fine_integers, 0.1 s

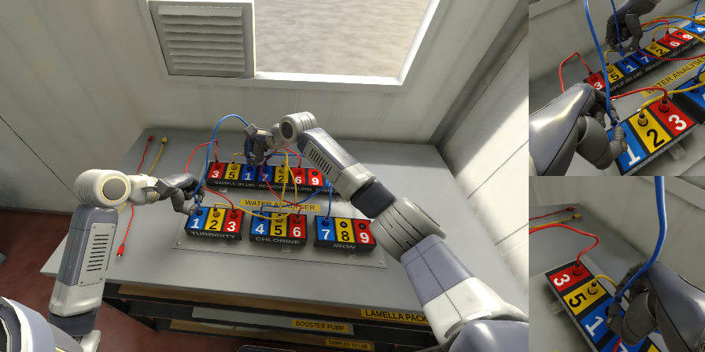R 641 107 877, -13 33 -93, 88 47 5, 2, tips 19 34 107, 19 57 109, 7 45 63, -10 43 56, -22 42 51. L 460 214 876, -3 -37 -93, -98 18 -3, 2, tips 18 -34 107, 19 -57 109, 6 -45 63, -10 -43 56, -22 -42 51. Base. Camera 113 9 1386, 68 6 -73, 9 -100 0
64125,10667,87679,-14555,-24371,-3234,206,1862,3399,10717,1860,5693,10891,664,4516,6261,-997,4292,5558,-2179,4171,5068,46029,21387,87619,18220,-21935,3846,178,1792,-3438,10711,1855,-5736,10909,643,-4497,6268,-994,-4293,5613,-2201,-4164,5074,0,0,0

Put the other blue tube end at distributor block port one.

64052,10631,87492,-14556,-24371,-3231,0,2162,6199,8617,2560,2893,8591,667,4437,6314,-1007,4314,5520,-2141,4172,5074,46031,21439,87353,18170,-21878,3942,0,2192,-6238,8611,2555,-2936,8608,645,-4499,6260,-1004,-4314,5608,-2171,-4165,5065,-5,-16,-2
